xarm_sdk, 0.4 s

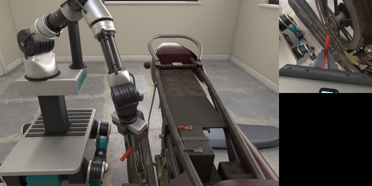R 307 418 587, -27 10 -96, 65 75 -10, 14. Camera 988 416 1145, -90 3 -43, 4 100 0
arm.set_servo_cartesian([307.4, 418.1, 587.3, -174.0, -15.4, 137.7])
arm.set_gripper_position(94)

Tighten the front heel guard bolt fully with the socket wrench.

arm.set_servo_cartesian([293.0, 421.8, 589.6, -162.7, -2.1, 76.0])
arm.set_gripper_position(1)
